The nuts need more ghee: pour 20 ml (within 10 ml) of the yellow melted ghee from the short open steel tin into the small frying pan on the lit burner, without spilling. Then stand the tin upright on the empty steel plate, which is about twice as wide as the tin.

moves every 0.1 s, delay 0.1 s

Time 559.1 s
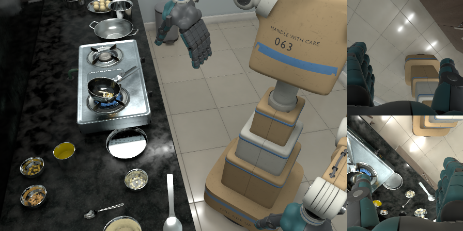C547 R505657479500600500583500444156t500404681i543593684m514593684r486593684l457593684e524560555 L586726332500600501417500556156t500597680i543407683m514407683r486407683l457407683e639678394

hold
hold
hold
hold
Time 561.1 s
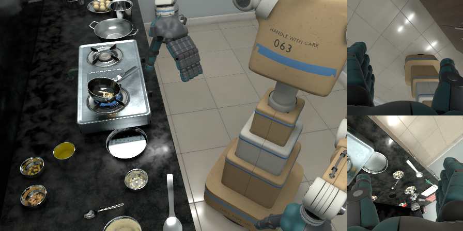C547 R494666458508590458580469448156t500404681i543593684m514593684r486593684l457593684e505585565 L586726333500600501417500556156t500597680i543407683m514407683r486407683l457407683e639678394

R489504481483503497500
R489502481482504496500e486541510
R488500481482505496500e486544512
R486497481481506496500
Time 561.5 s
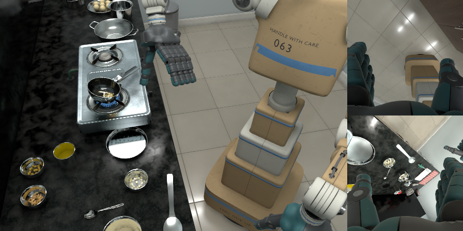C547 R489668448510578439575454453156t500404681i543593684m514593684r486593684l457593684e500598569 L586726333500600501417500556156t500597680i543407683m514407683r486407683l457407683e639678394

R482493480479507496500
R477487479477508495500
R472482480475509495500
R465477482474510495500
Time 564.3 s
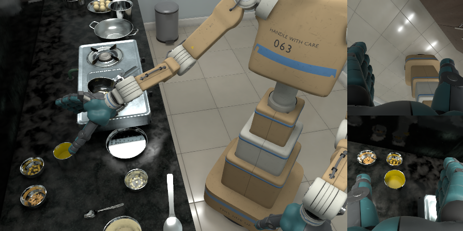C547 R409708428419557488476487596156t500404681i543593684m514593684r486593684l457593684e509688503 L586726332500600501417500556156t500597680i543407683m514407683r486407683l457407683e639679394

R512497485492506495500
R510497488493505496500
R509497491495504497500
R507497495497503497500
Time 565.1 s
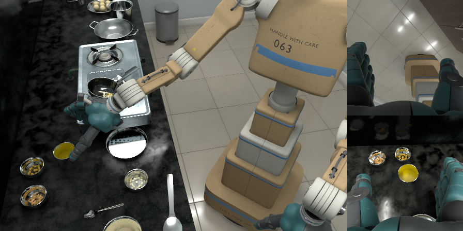C547 R414708421422562489485500599156t500404681i543593684m514593684r486593684l457593684e510686497 L586726332500600501417500556156t500597680i543407683m514407683r486407683l457407683e639679394

hold
R502497501
R503496502
R503495502
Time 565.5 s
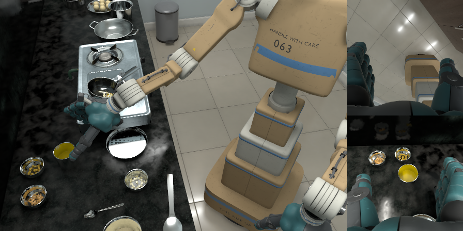C547 R414707421422562488485500599156t500404681i543593684m514593684r486593684l457593684e510686497 L586726332500600501417500556156t500597680i543407683m514407683r486407683l457407683e639679394

hold
hold
hold
R500501501t500504500i500495500m500495500r500495500l500495500
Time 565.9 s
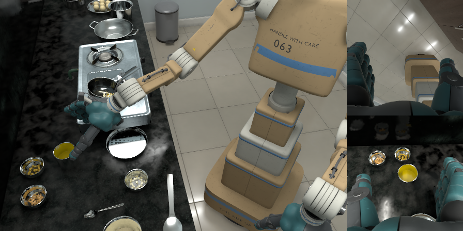C547 R414707421422562489485500599156t500404681i543593684m514593684r486593684l457593684e510686497 L586726332500600501417500556156t500597680i543407683m514407683r486407683l457407683e639679394

R498506502t500510500i500490500m500490500r500490500l500490500
R494513502t500511500i500488500m500488500r500488500l500488500
R490520502t500510499i500489499m500489499r500489499l500489499
R486527502499500501500t500509499i500489500m500489500r500489500l500489500
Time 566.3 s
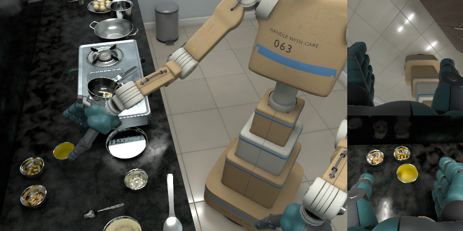C547 R411712422422562489485499599143t500413681i543582684m514582684r486582684l457582684e510686497 L586726332500600501417500556156t500597680i543407683m514407683r486407683l457407683e639679394

R484532502t500510499i500489500m500489500r500489500l500489500
R483534502t500510499i500488500m500488500r500488500l500488500
R483532501t500511500i500489500m500489500r500489500l500489500
R487526500t500511500i500496500m500496500r500496500l500496500
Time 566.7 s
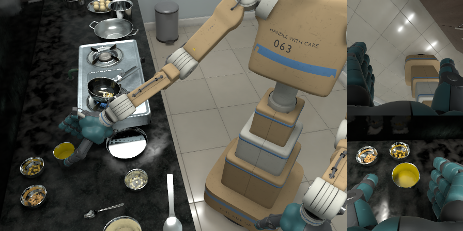C547 R402729422422561489485500599116t500425681i543567684m514567684r486567684l457567684e509683493 L586726332500600501417500556156t500597680i543407683m514407683r486407683l457407683e639679394

R491520500t500505500i500496500m500496500r500496500l500496500
R495512500t500504500
R499506501t500501500i500499500m500499500r500499500l500499500
R502500501t500509500i500497500m500497500r500497500l500497500
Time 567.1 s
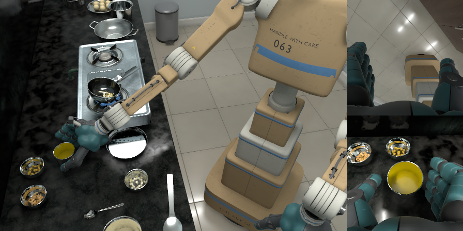C547 R398736422422561488485500599108t500431681i543564684m514564684r486564684l457564684e509678487 L586726332500600501417500556156t500597680i543407683m514407683r486407683l457407683e639679394

R503498502t500501500i500500499m500500499r500500499l500500499
R503496502500501500500t500507500i500497500m500497500r500497500l500497500
R503496503t500499500i500501500m500501500r500501500l500501500
hold
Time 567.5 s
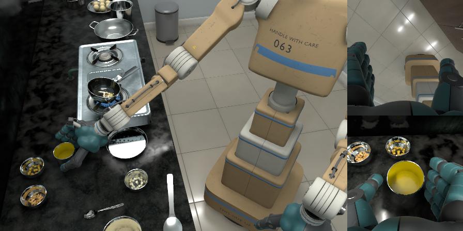C547 R398737422422561489486500599102t500435681i543563683m514563683r486563683l457563683e509678487 L586726332500600501417500556156t500597680i543407683m514407683r486407683l457407683e639679394

Rt500502500i500497500m500497500r500497500l500497500
Rt500508500i500491500m500491500r500491500l500491500
Rt500511500i500488500m500488500r500488500l500488500
Rt500511500i500488500m500488500r500488500l500488500
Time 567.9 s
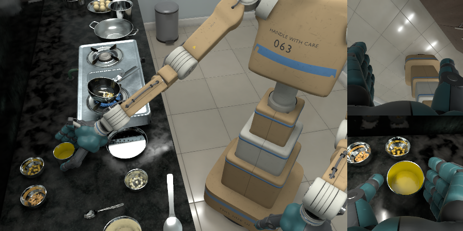C547 R398737422422561489486500599091t500439681i543556684m514556684r486556684l457556684e509677486 L586726332500600501417500556156t500597680i543407683m514407683r486407683l457407683e639679394

Rt500511500i500490500m500490500r500490500l500490500
Rt500505500i500495500m500495500r500495500l500495500
Rt500505500i500496500m500501500r500496500l500496500
Ri500498500m500498500r500498500l500498500
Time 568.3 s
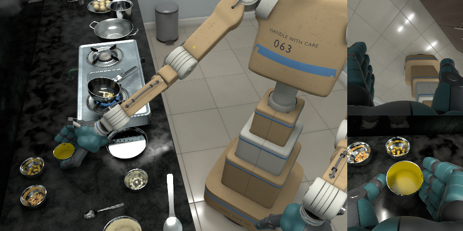C547 R398737422422561489486500599076t500446681i543548684m514548684r486548684l457548684e509677486 L586726332500600501417500556156t500597680i543407683m514407683r486407683l457407683e639679394

Rt500513498i500494499m500494499r500494499l500494499
Rt500522496i500491499m500491499r500491499l500491499
Rt500523496i500490499m500490499r500490499l500490499
R504492502i500490499m500489499r500489499l500490499
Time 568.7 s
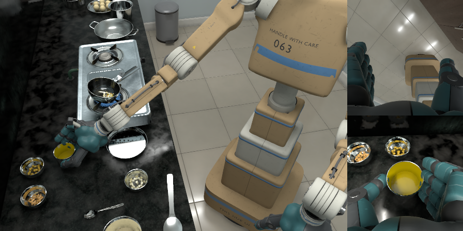C547 R398737422422561489486500599072t500449680i543547683m514547683r486547683l457547683e509677486 L586726332500600501417500556156t500597680i543407683m514407683r486407683l457407683e639679394

R504487503t500518497i500491499m500491499r500490499l500491499
R503479504t500515498i500492499m500492499r500492499l500492499
R503472504t500514498i500493499m500493499l500493499
R503463505t500513499r500493500
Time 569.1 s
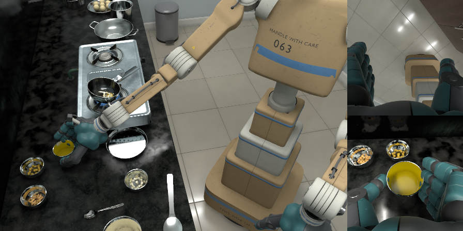C547 R398732422422561489486500599072t500449680i543547683m514547683r486547683l457547683e508679489 L586726332500600501417500556156t500597680i543407683m514407683r486407683l457407683e639679394

R503458506t500512499i500494500l500494500
R503456509
R504457509r500494500
R503463510m500494499
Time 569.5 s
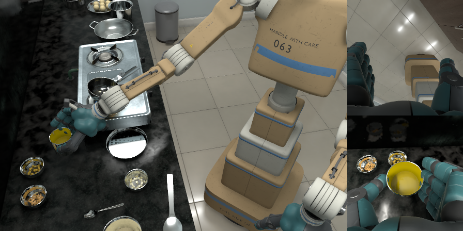C547 R399715425422561489486500599073t500448680i543547684m514547684r486547684l457547684e506680495 L586726332500600501417500556156t500597680i543407683m514407683r486407683l457407683e639679394

R503470508500500500500
R502479506
R502486504
R502492502
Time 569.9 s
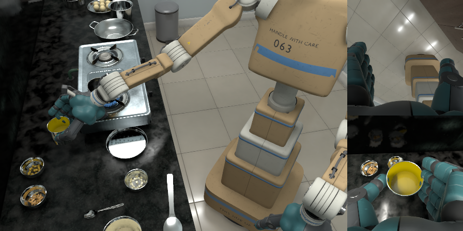C547 R400704427422562489486500599073t500448680i543547684m514547684r486547684l457547684e503679499 L586726332500600501417500556156t500597680i543407683m514407683r486407683l457407683e639679394

hold
R502496501
hold
hold
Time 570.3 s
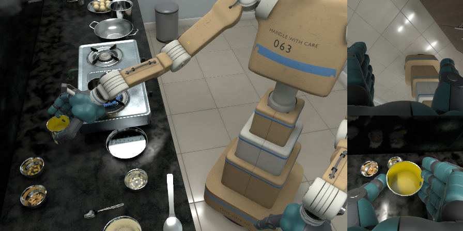C547 R399703428422562489486500599073t500448680i543547684m514547684r486547684l457547684e503679499 L586726332500600501417500556156t500597680i543407683m514407683r486407683l457407683e639679394

hold
R502493504500499500500
R503488507501497499500
R505481513502494498500
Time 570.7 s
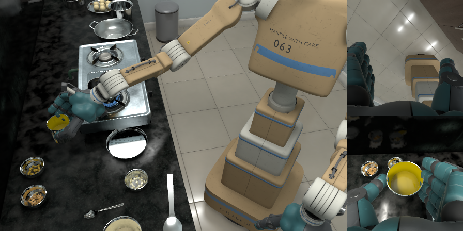C547 R400702429423562487484500599073t500448680i543547684m514547684r486547684l457547684e502679502 L586726332500600501417500556156t500597680i543407683m514407683r486407683l457407683e639679394

R506476519503491497500
R507474526505488496500
R508474530506486495500
R508476531507485495500
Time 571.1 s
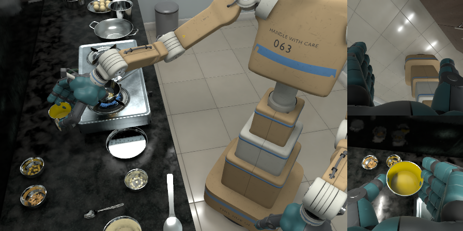C547 R402692439429567479467494594073t500448680i543547684m514547684r486547684l457547684e496675517 L586726333500600501417500556156t500597680i543407683m514407683r486407683l457407683e639679394

R508479531508484495500
R508483530509484495500
R508486530509485495500
R508487530510485496500
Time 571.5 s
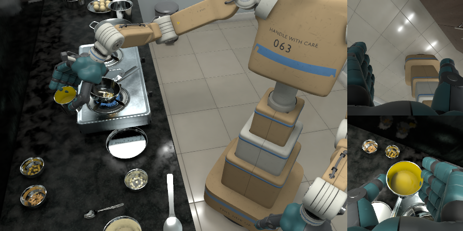C547 R405686450438574473448487584073t500448680i543547684m514547684r486547684l457547684e491668530 L586726333500600501417500556156t500597680i543407683m514407683r486407683l457407683e639678394

R508489531510485496500
R508490531510486497500
R507491530510486498500t500512499r500494499
R507493530510485498500
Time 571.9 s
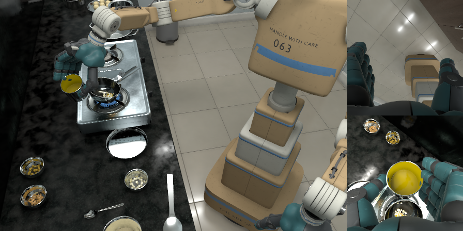C547 R409682464448581472428477566073t500448680i543547684m514547684r486547684l457547684e489655547 L586726333500600501417500556156t500597680i543407683m514407683r486407683l457407683e639678394

R507494530510485498500
R507495530510486499500
R507495530511486500500
R507496530511486501500
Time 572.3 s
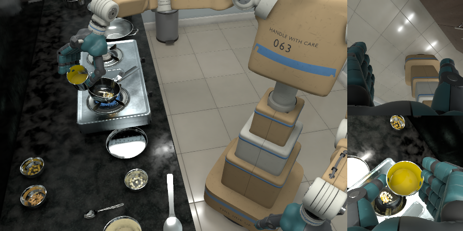C547 R411681475455585474417471547073t500448680i543547684m514547684r486547684l457547684e489647556 L586726333500600501417500556156t500597680i543407683m514407683r486407683l457407683e639678394

R507497529510486501500
R508499529510486501500
R508499529509486502500
R507499525508488502500
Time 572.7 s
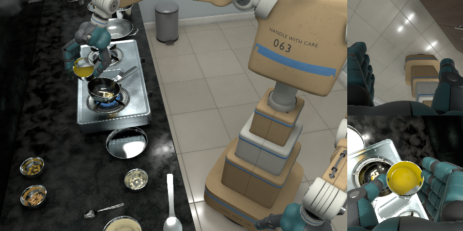C547 R414682488459588478409462519073t500448680i543547684m514547684r486547684l457547684e493632568 L586726333500600501417500556156t500597680i543407683m514407683r486407683l457407683e639678394

R506498522507491502500
R506498515504494501500
R505498510502496500500
R504497506501498500500
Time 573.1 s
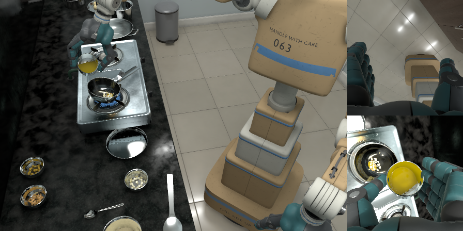C547 R415682494459589480409460507073t500448680i543547684m514547684r486547684l457547684e495623572 L586726332500600501417500556156t500597680i543407683m514407683r486407683l457407683e639678394

R503497505
hold
hold
hold
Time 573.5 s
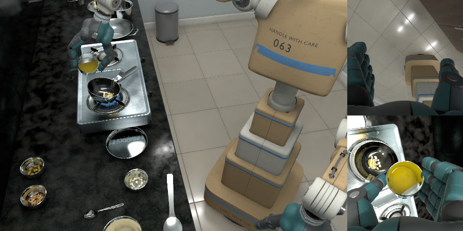C547 R415682494460589480409460506073t500448680i543547684m514547684r486547684l457547684e495621572 L586726332500600501417500556156t500597680i543407683m514407683r486407683l457407683e639678394

hold
hold
hold
hold
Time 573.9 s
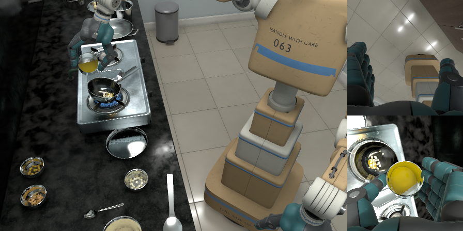C547 R415682494460589480409460506073t500448680i543547684m514547684r486547684l457547684e495621572 L586726333500600501417500556156t500597680i543407683m514407683r486407683l457407683e639678394

hold
hold
hold
hold
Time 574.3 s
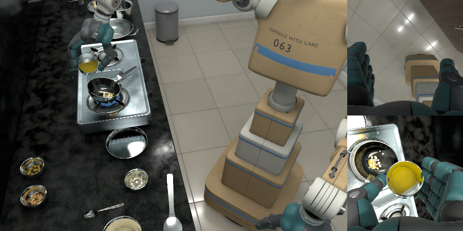C547 R415682494460589480409460506073t500448680i543547684m514547684r486547684l457547684e495621572 L586726333500600501417500556156t500597680i543407683m514407683r486407683l457407683e639678394

R503499502503500502500
R503501501505500503500
R502503499507500503500
R502505499508500504500
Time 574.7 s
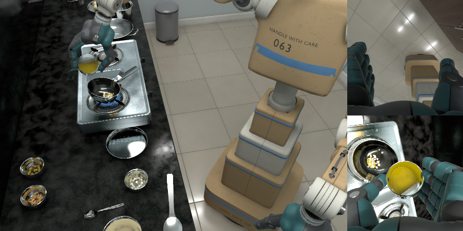C547 R415683494457589484410457504073t500448680i543547684m514547684r486547684l457547684e494626571 L586726333500600501417500556156t500597680i543407683m514407683r486407683l457407683e639678394

R502507498507500504500
R502506499506500503500
R503502500505500502500
R503500500504500502500
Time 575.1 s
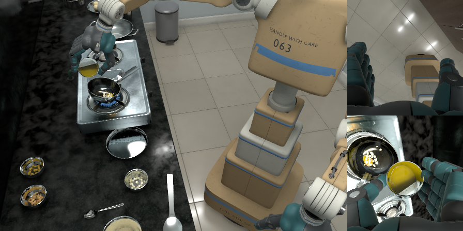C547 R414687493454588494412453499073t500448680i543547684m514547684r486547684l457547684e492640566 L586726332500600501417500556156t500597680i543407683m514407683r486407683l457407683e639678394

R502498501503500502500
R502498501
R502498501501500501500
hold
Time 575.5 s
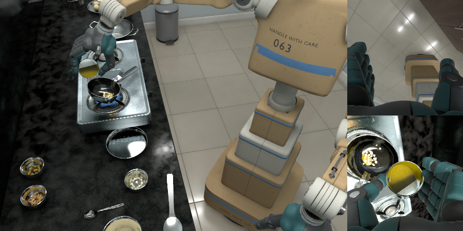C547 R415688492452588497412452497073t500448680i543547684m514547684r486547684l457547684e491643564 L586726332500600501417500556156t500597680i543407683m514407683r486407683l457407683e639678394

R502497502501500501500
hold
R503497501501500500500
hold
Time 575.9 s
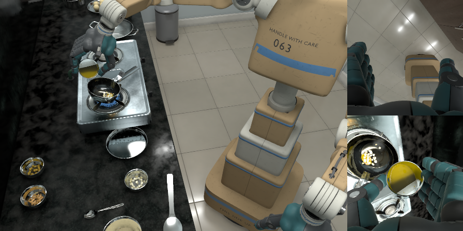C547 R415688493452588498412452497073t500448680i543547684m514547684r486547684l457547684e491644563 L586726333500600501417500556156t500597680i543407683m514407683r486407683l457407683e639678394

hold
hold
hold
R502497501501500501500
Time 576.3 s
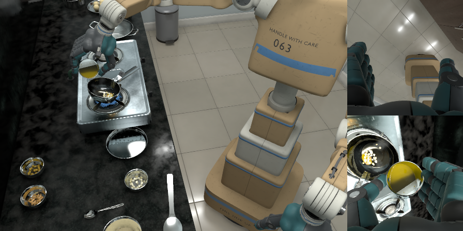C547 R415688492452588498412452497073t500448680i543547684m514547684r486547684l457547684e491644563 L586726332500600501417500556156t500597680i543407683m514407683r486407683l457407683e639678394

hold
hold
hold
hold
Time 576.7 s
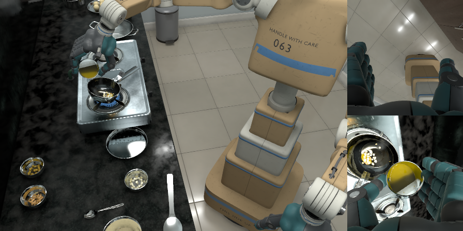C547 R415688492451587499413451496073t500448680i543547684m514547684r486547684l457547684e491645562 L586726332500600501417500556156t500597680i543407683m514407683r486407683l457407683e639678394

hold
hold
hold
hold
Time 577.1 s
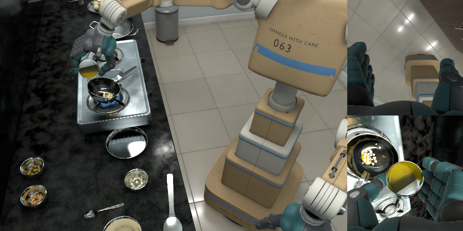C547 R415688492451587499413451496073t500448680i543547684m514547684r486547684l457547684e491645562 L586726333500600501417500556156t500597680i543407683m514407683r486407683l457407683e639678394

R502497501501500501500
hold
hold
hold
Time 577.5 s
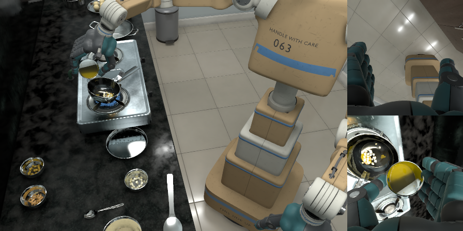C547 R415688492451587500413451496073t500448680i543547684m514547684r486547684l457547684e491646562 L586726332500600501417500556156t500597680i543407683m514407683r486407683l457407683e639678394

hold
hold
hold
hold
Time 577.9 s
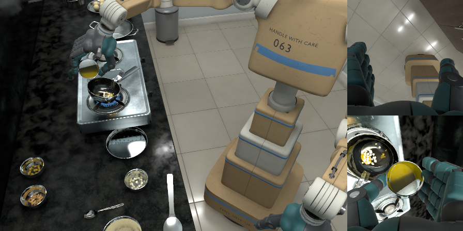C547 R415688492451587500413451496073t500448680i543547684m514547684r486547684l457547684e491645562 L586726333500600501417500556156t500597680i543407683m514407683r486407683l457407683e639678394

R502497501501501501500
hold
hold
hold
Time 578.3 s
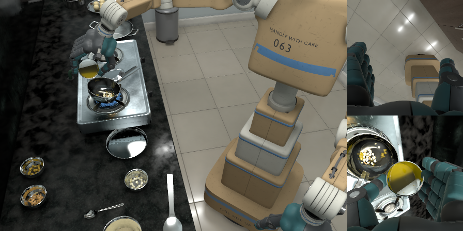C547 R415688492450587501413450496073t500448680i543547684m514547684r486547684l457547684e491646561 L586726332500600501417500556156t500597680i543407683m514407683r486407683l457407683e639678394

hold
hold
hold
hold
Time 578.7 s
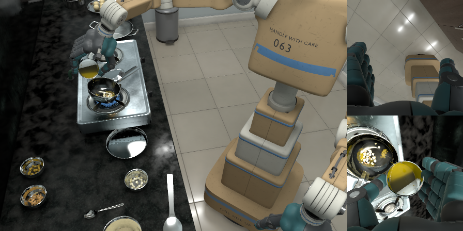C547 R415688492450587501413450496073t500448680i543547684m514547684r486547684l457547684e491646561 L586726333500600501417500556156t500597680i543407683m514407683r486407683l457407683e639678394

R502498501501500500500
hold
R502497501
R502496502500500501500
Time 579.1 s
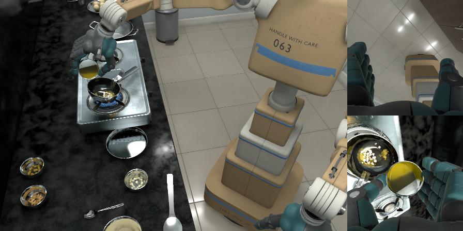C547 R415688492451587502413451496073t500448680i543547684m514547684r486547684l457547684e491647560 L586726332500600501417500556156t500597680i543407683m514407683r486407683l457407683e639678394

hold
hold
R502498501
R502498501501500500500
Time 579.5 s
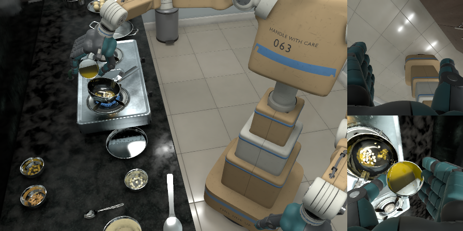C547 R415688492450587502413450496073t500448680i543547684m514547684r486547684l457547684e491647561 L586726333500600501417500556156t500597680i543407683m514407683r486407683l457407683e639678394

hold
hold
R502497501500500501500
hold
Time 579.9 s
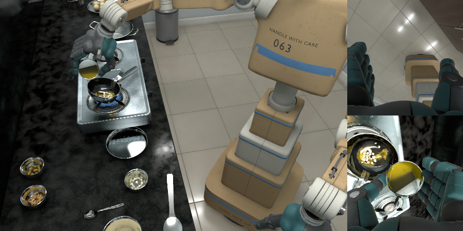C547 R415688492450587502413450495073t500448680i543547684m514547684r486547684l457547684e491648560 L586726332500600501417500556156t500597680i543407683m514407683r486407683l457407683e639678394

hold
hold
R502497501501500500500
hold
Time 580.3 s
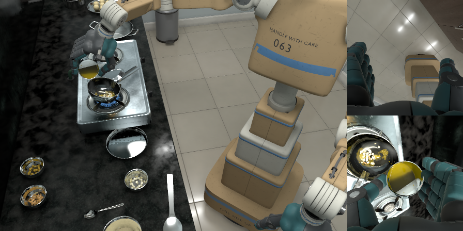C547 R415688492450587503413450495073t500448680i543547684m514547684r486547684l457547684e491648560 L586726333500600501417500556156t500597680i543407683m514407683r486407683l457407683e639678394

hold
R502497501500500501500
hold
hold
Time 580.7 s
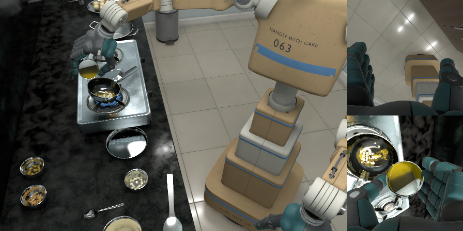C547 R415688492450586503414450495073t500448680i543547684m514547684r486547684l457547684e491649559 L586726332500600501417500556156t500597680i543407683m514407683r486407683l457407683e639678394

hold
hold
hold
hold
